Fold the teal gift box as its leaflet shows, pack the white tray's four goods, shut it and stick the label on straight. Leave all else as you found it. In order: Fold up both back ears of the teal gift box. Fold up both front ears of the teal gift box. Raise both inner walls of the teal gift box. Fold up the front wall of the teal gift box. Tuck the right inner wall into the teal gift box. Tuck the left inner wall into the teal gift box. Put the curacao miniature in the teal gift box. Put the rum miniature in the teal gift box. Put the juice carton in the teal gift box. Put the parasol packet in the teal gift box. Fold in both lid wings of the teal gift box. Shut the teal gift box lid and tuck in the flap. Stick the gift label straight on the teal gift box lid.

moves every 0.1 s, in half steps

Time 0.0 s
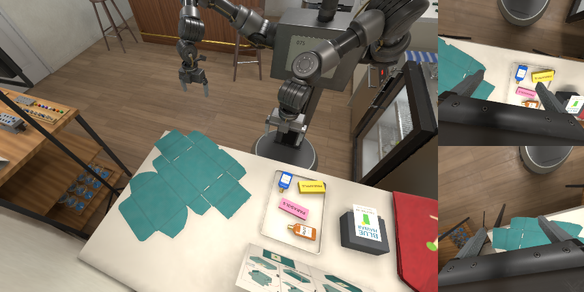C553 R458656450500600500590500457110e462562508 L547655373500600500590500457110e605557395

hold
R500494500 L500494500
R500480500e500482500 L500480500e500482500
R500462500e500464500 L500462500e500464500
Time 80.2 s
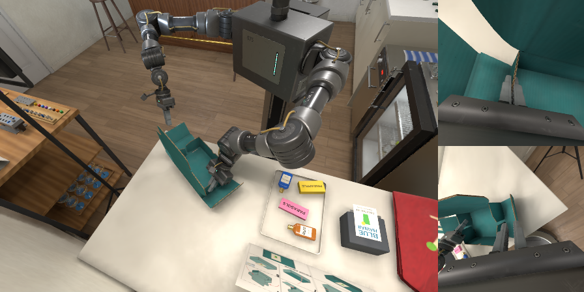C553 R423673418503586449444544570012e407598508 L471700342451578462439500579002e536606328

R450528563488496481500e507536612
R465520540492498486500
R483510513
hold
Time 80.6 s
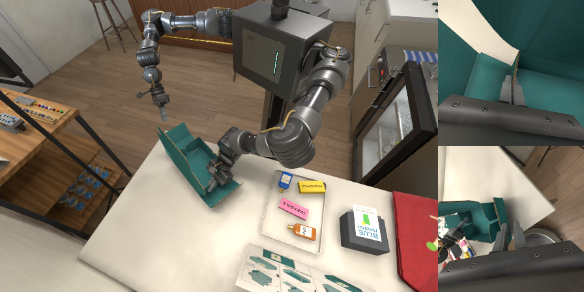C553 R417676426511582444447552567012e408603524 L471700342451578462439500579002e537606328

hold
hold
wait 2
R499502495
hold
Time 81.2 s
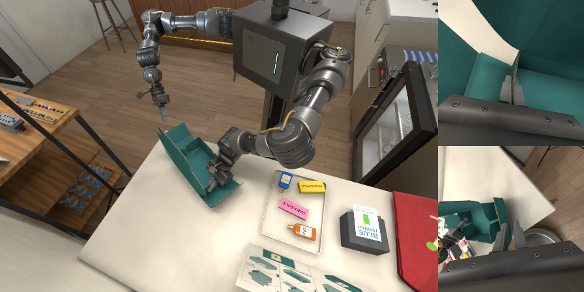C553 R417676426511583445447552567012e408603523 L471700342451578462439500579002e536606329

R499502495
hold
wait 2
R500542493497500498528
R503582490494500494500
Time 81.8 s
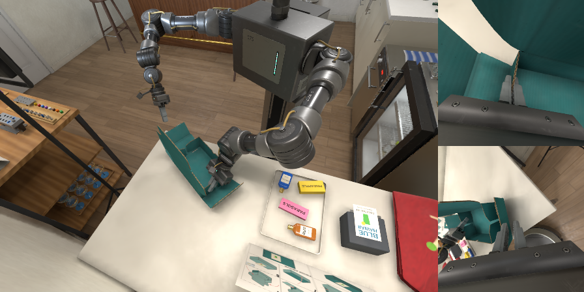C553 R417678425511582444447553567012e408604523 L471700342451578462439500579002e536606329

R508604486492500493500
R514594476492500493500
R527570460
R538540446497500498500e497528452
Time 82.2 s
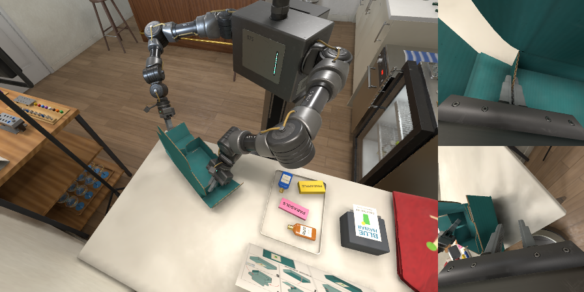C553 R421696421515579440449558564039e409617519 L471700342451578462439500579002e536606328

R540502442e496506447
R539476444498502499500e495492456
R540462442496500495500e497490457
R543466442492500493500
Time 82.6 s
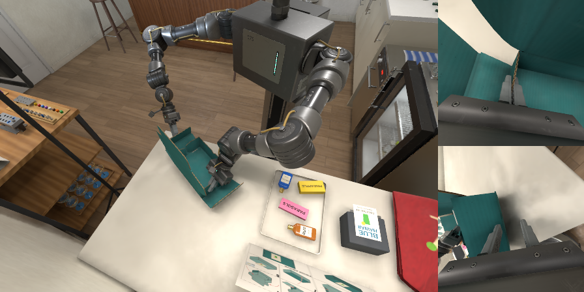C553 R429692410515577438450560563040e408616510 L471700342451578462439500579002e536606328

R544476440490500490500
R544484440490500490500
R539492444489500491500
R533498450492500493500
